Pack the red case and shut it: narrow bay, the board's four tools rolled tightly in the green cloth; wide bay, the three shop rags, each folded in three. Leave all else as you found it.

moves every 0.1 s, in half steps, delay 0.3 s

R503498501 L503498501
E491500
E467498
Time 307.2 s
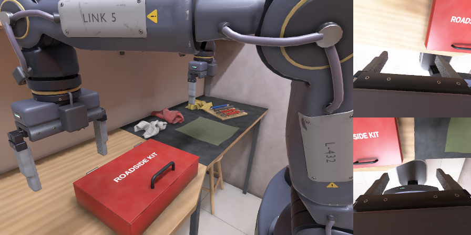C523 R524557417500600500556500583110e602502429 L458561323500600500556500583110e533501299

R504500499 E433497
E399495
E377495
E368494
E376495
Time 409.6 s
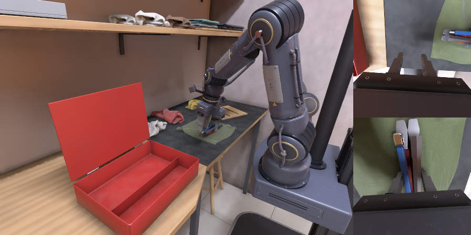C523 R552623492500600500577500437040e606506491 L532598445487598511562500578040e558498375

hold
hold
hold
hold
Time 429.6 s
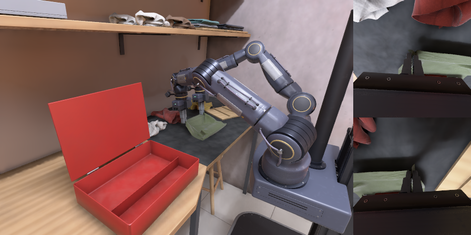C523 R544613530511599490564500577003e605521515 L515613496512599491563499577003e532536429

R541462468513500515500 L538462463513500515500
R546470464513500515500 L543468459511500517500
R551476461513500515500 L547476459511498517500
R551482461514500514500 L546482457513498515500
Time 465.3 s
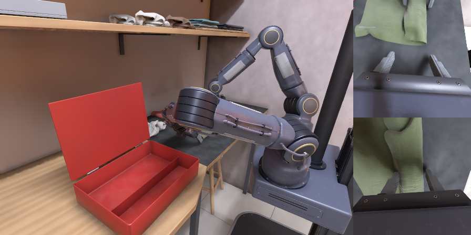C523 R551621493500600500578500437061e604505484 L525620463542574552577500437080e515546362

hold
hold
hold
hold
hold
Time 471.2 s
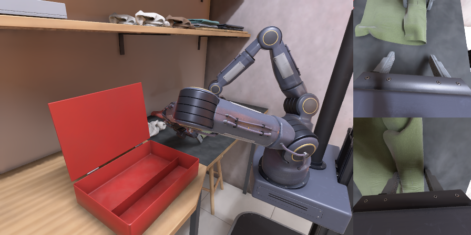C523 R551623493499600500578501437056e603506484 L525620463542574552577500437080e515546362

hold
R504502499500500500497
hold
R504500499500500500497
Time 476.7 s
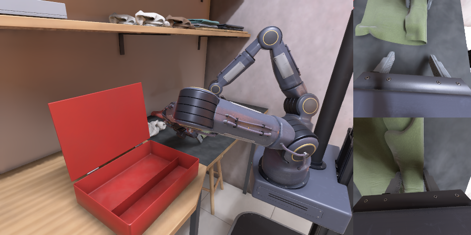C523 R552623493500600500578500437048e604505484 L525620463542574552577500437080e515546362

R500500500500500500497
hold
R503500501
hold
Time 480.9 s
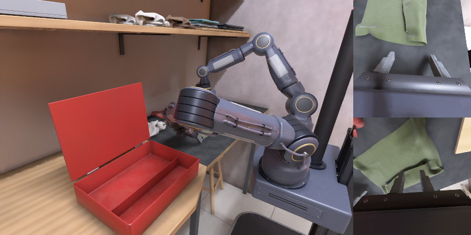C523 R547607513513597481589497546034e607513506 L525620463542574552577500437080e515546362

R502498499
hold
R503500501500500500500 L501496502498498501496
R501502504500498500500 L499490510488488501500
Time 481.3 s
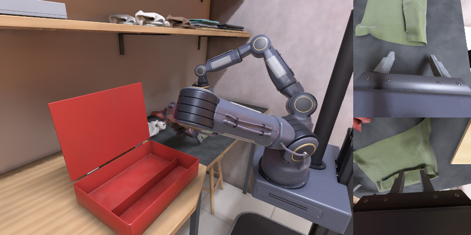C523 R547606516515597479581501558034e606515509 L525620463542574552577500437080e515546362

R499504510500496500500 L498486518478480503500
R500506514500494500500 L498482523475476505500
R500506514499494498500 L498480523475474505500
R499504513499494498500 L498480523475472505496
R498504511500496500500 L496480522476472507500
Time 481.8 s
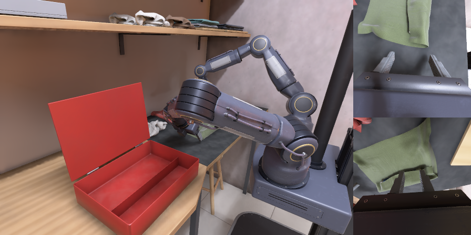C523 R546606517515597479581500559034e605516509 L525618465538578549582496443080e516540366

R499506513500496500500 L496480522478472507496
R499506513500494500500 L496480522478470507500
R501506512500494500500 L497480521478470507496
R501504512500494500500 L497478521481470508500
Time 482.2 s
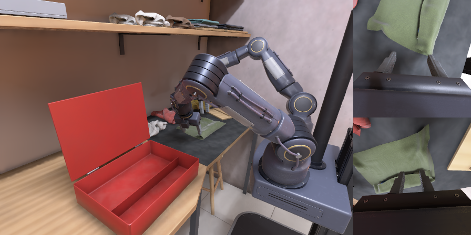C523 R546608520517596479578500562034e604518510 L524615470526588540592490461072e522528378

R499504513 L496482522481470508496
R499506513499496498500 L495486521482470505500
R499506513499494498500 L495490521482470502496
R499506513500494500500 L492492520481470501500
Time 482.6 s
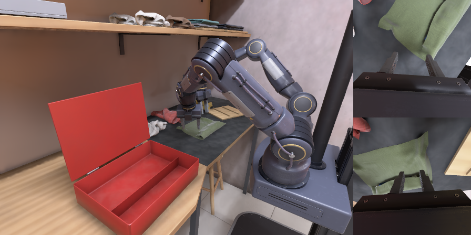C523 R545609523518596479575500566034e603520511 L523611475514594531598491483064e528520388

R499504510500494500500 L492494520483472500496
R498504511 L492498520483470497500
R498506511499496498500 L492500520483470497496
R499506513499494498500 L490504521482470495500
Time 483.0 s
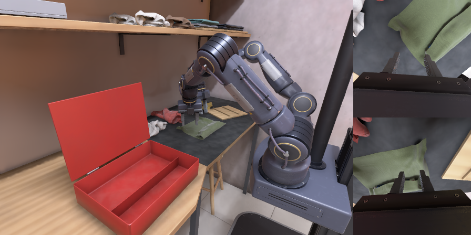C523 R545611525519596479573500568034e601522513 L521608479506598520600492506056e532517398

R499506513500494500500 L490506521483470492495
R501504512500494500500 L488510518484470491500
R499504510 L488510518484470491500
R498504511500496500500 L486512519482470491496
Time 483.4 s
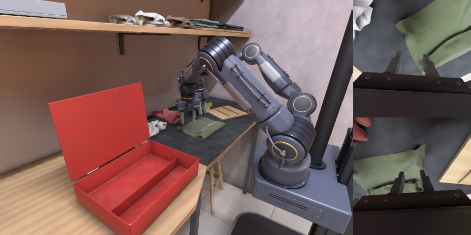C523 R544612528521596479571500571034e599525514 L519609484506599508595492529048e533520409

R498506511500494500500 L487512521482472491500
R499506513499494498500 L487512521480470492497
R499506513499494498500 L487512521480470492500
R499504513500496500500 L486512519481470493500
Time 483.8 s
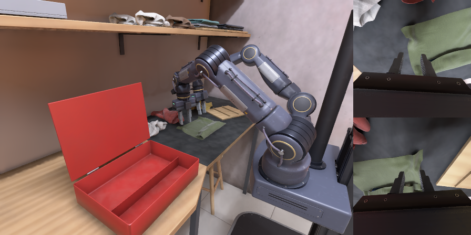C523 R544613531522596480568500573034e598527515 L516611488512599498586491550039e532527419

R499504510500496500500 L486512519479470495500
R499504510500496500500 L488510518481474496500
L495506511489484498500
R500500500500498500500 L498502501496494501497
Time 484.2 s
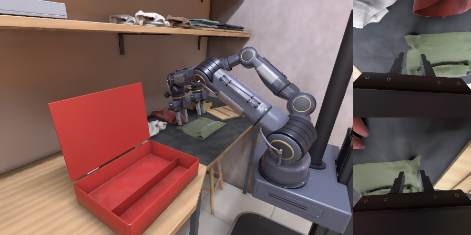C523 R543615534523595480565500576034e597529516 L513614493520597487573494568036e533537431

L501498497500500500497
L502498496500500500497
L501500497500500500497
hold
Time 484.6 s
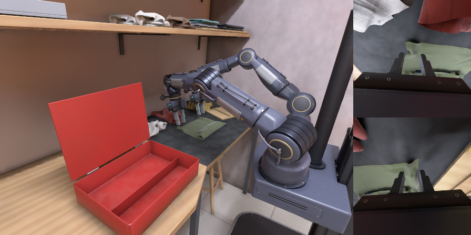C523 R543616535524595480564500577034e596531517 L511615496524595481563500578036e534546438

hold
hold
hold
hold
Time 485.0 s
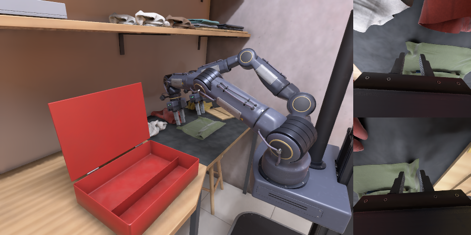C523 R543616535524595480563500577034e596531517 L511615495524595481563500577033e534546438

R501496497 L502498496
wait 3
R501508497 L499506498
R499516498 L499516498
R498522501 L499522498
R498520501 L500522500
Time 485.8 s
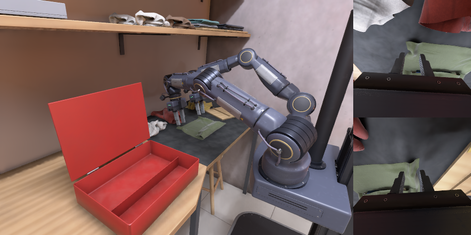C523 R543615535524595480563500577034e596531517 L511615495524595481563500577033e534546438

R500518500 L498518501
R500516500 L500516500
R500514500 L499512498
R500510500500500500495 L502510499500500500496
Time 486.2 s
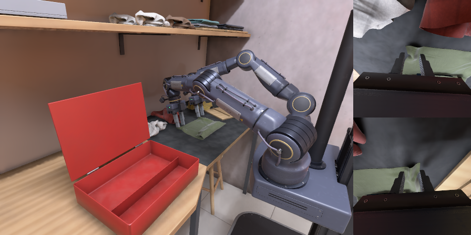C523 R542619535524595480563500577034e594533517 L511619495524595481563500577033e533548439

R501504497 L502506499
R499502496 L503502501
R499502496500500500496 L504500502
R498502494 L504500502500500500496
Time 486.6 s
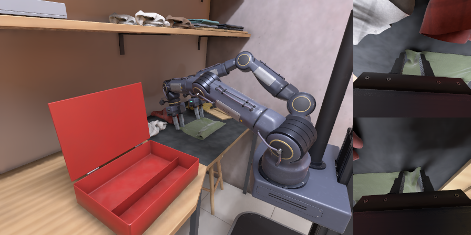C523 R542623536524595480563500577034e594535518 L510622496524595481563500577033e533550440

R498502494500500500496
L504500499500500500496
R498502494500500500496 L506500501
R497502492 L506500501500500500496
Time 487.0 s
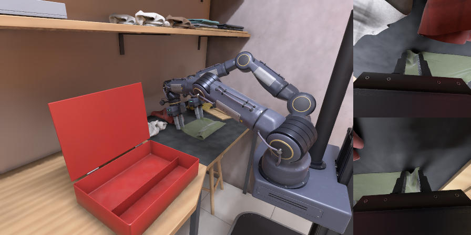C523 R542623535524595480563500577026e593535517 L511623496524595481563500577025e534551440

R497502492500500500496 L506500501
R496502491 L506500501500500500496
R498502494500500500496
L502500499500500500497
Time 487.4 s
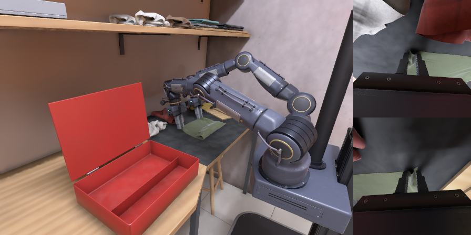C523 R541623535524595480564500577018e593535517 L511623497524595481563500577016e534551441

R501502497500500500497
L501500497501500502497
R503502498500500500497
L498500494500500500497
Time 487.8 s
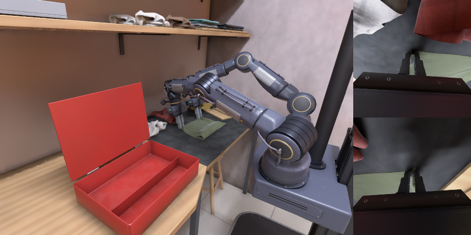C523 R541623534524595480564500577010e592535517 L512623498524595481563500577009e534551441

hold
L497500495498500501500
L498500494498500501505
R504500499502498499505 L498498494499500503500
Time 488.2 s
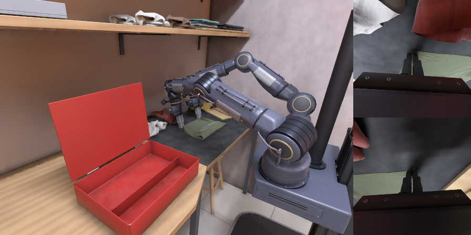C523 R540623534524595480564501577003e593535517 L512623498524595481563499577002e534551441

R506494498505498504500 L500492493502500506500
R508484494508500509500 L503482491505500511500
R511470495512500514500 L507470488510500515500
R511462495516500516500 L507462488515500519500e499430455
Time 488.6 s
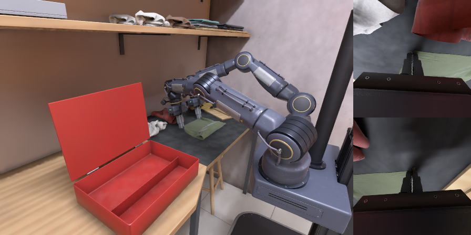C523 R540622534524595480563501577003e593535517 L512623498524595481563499577003e534551441

R513456494518500519500 L507458488516500520500
R517452489518500519500 L509454484516498520500
R523452484518500519500 L515454480516498520500
R528454481518500519500 L522454476517500522500
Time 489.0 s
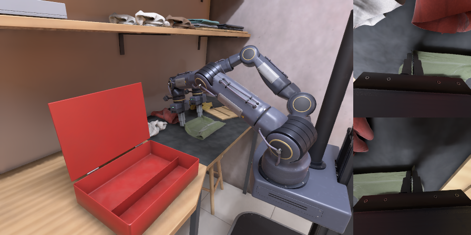C523 R541619533516598486563501577003e599526515 L513619497517598486564500577003e534539434

R533458478518500519500 L527458472517500522500
R535460474518500519500 L529460468515500522500
R540464470518500519500 L533464466515500522500
R544468468518500519500 L536468464516500520500
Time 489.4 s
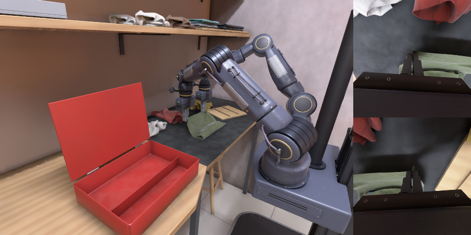C523 R545609529500600499563501578003e611512509 L517609494501600500564499577003e538523423

R547474466518500519500 L541476460516498520500
R549482465518500519500 L543482459516498520500
R548490463516502520500 L543490459516500520500
R548496463516502520500 L540498459516500520500
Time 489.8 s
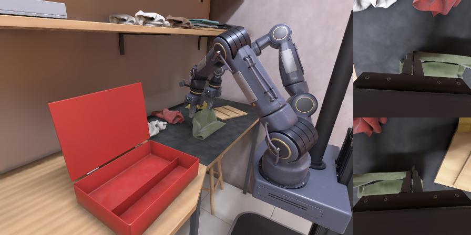C523 R552602523486598511563500578003e626502502 L524602488486598512564499577003e546510412

R547506466518500519500 L538506460515498522500
R546514469519500518500 L538512463515498522500
R543520471518502519500 L534518465515498522500
R537524473517502518500 L531524467516498520500
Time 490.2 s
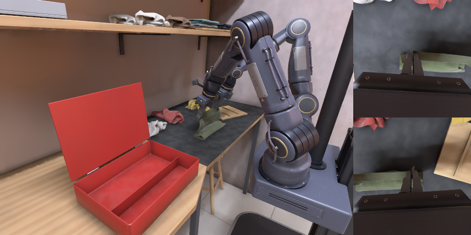C523 R561599516471593522563501577003e640497495 L533600481473593524564499577003e556501402

R532526479516502516500 L524526472516498520500
R528526484516502516500e478500500 L520526477515498519500e538496528
R523526487517500518500e466506513 L515524480512498518500
R517524489516500520500e448508516 L510524483513498520500
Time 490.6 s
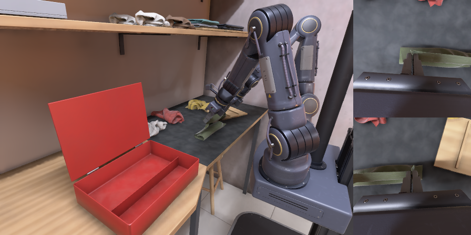C523 R569603510459585533563500577003e645495490 L541604475459585534564500577003e568497401

R509516492511500517500 L507516488513498515500
R505506497
L498500494
hold
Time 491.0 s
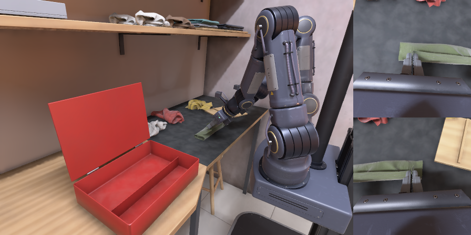C523 R573609507448575542563500578003e638496492 L545609472449575542564500577003e573497408

hold
hold
hold
hold
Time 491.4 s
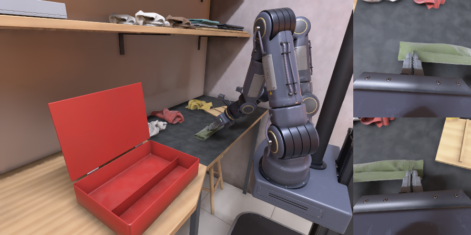C523 R574610506446572543563501578003e635496492 L545610471447572545564499577003e573498410

hold
hold
hold
hold
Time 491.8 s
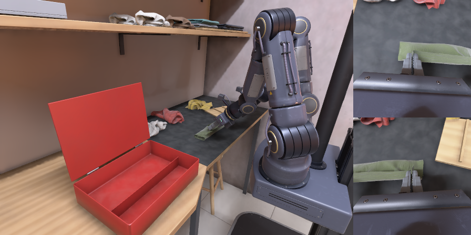C523 R574610506446572543563501578003e635496492 L545610471447572545564499577003e573498410

R497490507499502496500 L493490497496498498500
R491482511496502493500 L488480501494498494500
R488478515492502488500 L484474506491498489500
R490478514491502487500 L484476506489498488500
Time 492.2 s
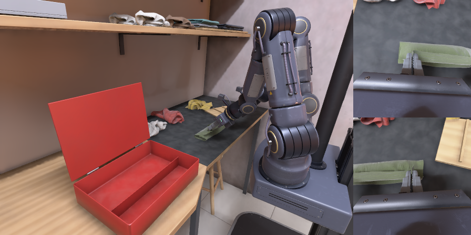C523 R574610506446572543563501578003e635496492 L545610471447572545564499577003e573498410

R491476511492502488500 L486476504491498489500
R496478505494502492500 L491480501493498493500
R503482501497500495500 L499482496
R509484496 L503484491499500498500
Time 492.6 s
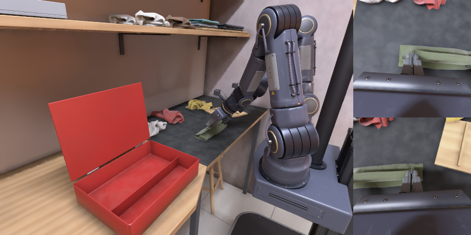C523 R571606508451578539563500578003e642495491 L543606473452578540564500577003e574496404

R513486494 L507486488
R512486492 L507486488
R511488495 L507486488498498501500
R511488495 L507488488
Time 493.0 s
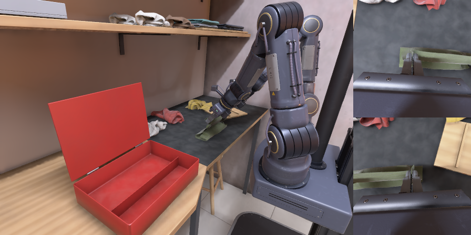C523 R571602508454581537563501578003e648495490 L542602473455580538564499577003e572495400

R509490496 L505492489
hold
hold
hold
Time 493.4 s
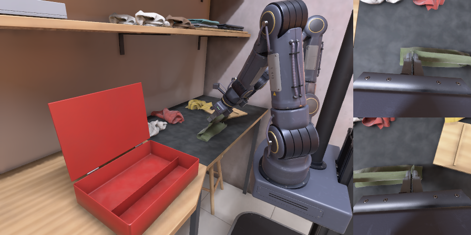C523 R572600507454581537563501578003e652495491 L544599472455581538564499577003e573494397

hold
R485498517493502490500 L481498511492498491500
R466498532487502480500 L463498525483498482500
R454494543480502475500 L450496533479498476500
R455492540480502475500 L450494533479498476500
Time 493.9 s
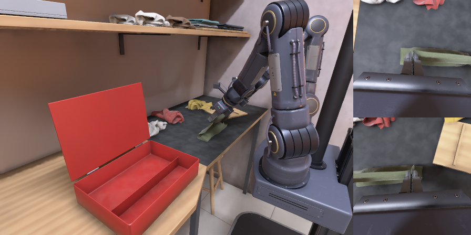C523 R573599507454581537563501578003e653495491 L545599472455581538564500577003e573494396

R453494541479500473500 L449494535478500474500
R454502543479500473500 L447502536478500474500
R453512541479500473500 L447512536479500473500
R453522541479500473500 L448522537478500474500
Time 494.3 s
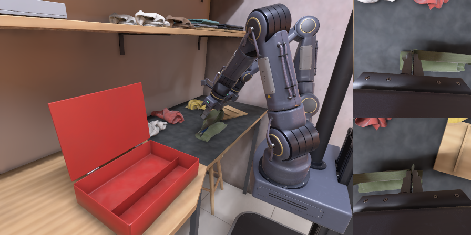C523 R564598514467591526563501577003e643495493 L536598479468591527563500577003e563498401

R456532539479500473500 L450532533478500474500
R460538537478500474500 L454538531479498476500
R465542533479500473500 L459542528479498476500
R470548530479500473500 L463548525478500474500
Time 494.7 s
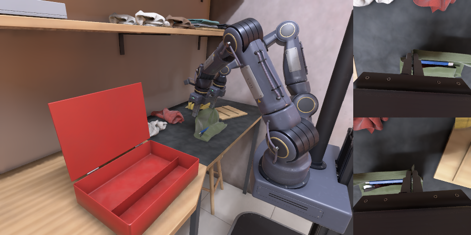C523 R553601522485598512563500578003e626501500 L526601487486598512564499577003e550507412

R475550524480500475500 L469550518479500476500
R480552521480500475500 L474550515479500476500
R486548514482500476500 L481548511480500477500
R491544511484500480500 L484544506482500481500
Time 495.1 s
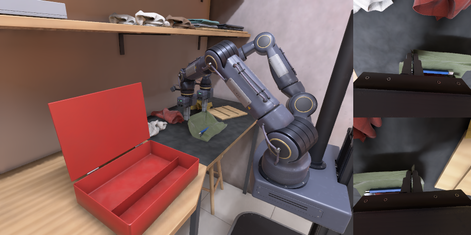C523 R545610529505600496563501578003e608514509 L517610494505600497563499577002e540524426

R496528508491500487500 L488528501488500489500
R497516507497500492500 L490514499494500494500
R501506504 L493506497
L495502496
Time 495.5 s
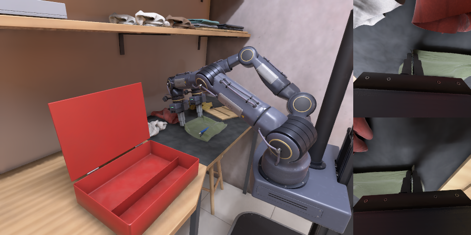C523 R541620533521596482563501577003e595530514 L513620497522596484563499577003e535544439

hold
R504498502
hold
R505498504500500500515
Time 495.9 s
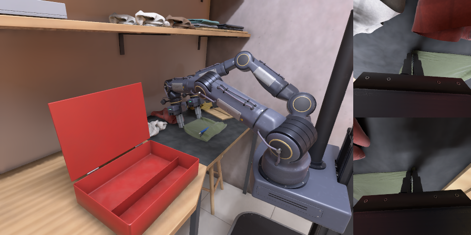C523 R540622533523595480563500577003e592534515 L512622498525595481563499577003e535550441

R508500509
R511500512502500499533
R513500513
R511492505
R512476497
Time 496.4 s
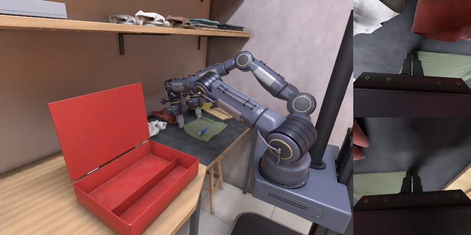C523 R541622534523595480563501577009e592534516 L512622498525595481564499577002e535550442

R512462489
R514456486
R516460477
R520468455499500498500
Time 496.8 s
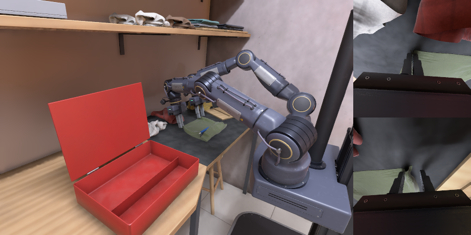C523 R543620535524595481563500577036e594532516 L512622498524595481563500577002e535550441

R523474434
R527480419499500498500
R529482413499502498497
R530482412
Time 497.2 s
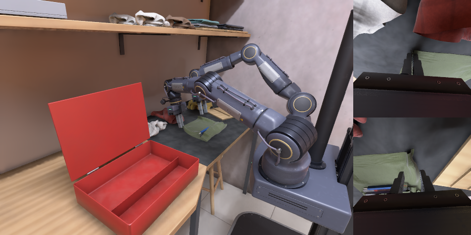C523 R547612529524595480563500577036e598525513 L512622498524595481563500577002e535550441

R529482413497502499500
R529482413496500498500
R529482413498500497500
R529482411
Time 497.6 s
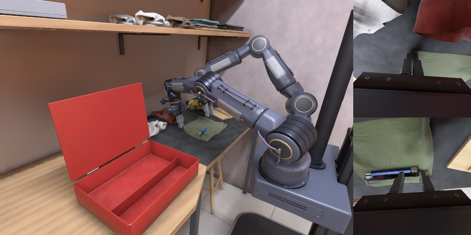C523 R553609511524595480564500577034e604515507 L512622498524595481563500577002e535550442

R526484424499502498500
R515490458
hold
hold
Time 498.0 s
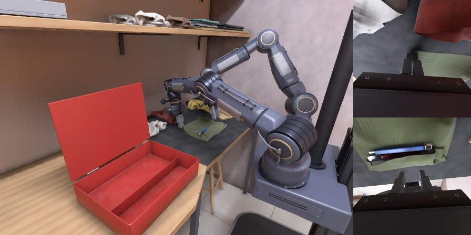C523 R558605493526594479564500577033e609509501 L512622498524595481563500577002e535550442

hold
R496512501
R489524502
R488530503
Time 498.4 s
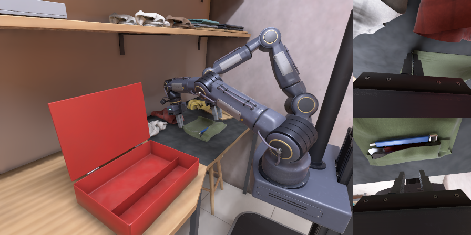C523 R559605490526594478565500576033e610507499 L512622498524595481563500577002e535550442

R488530503
R488528503
R489526505
R494522502
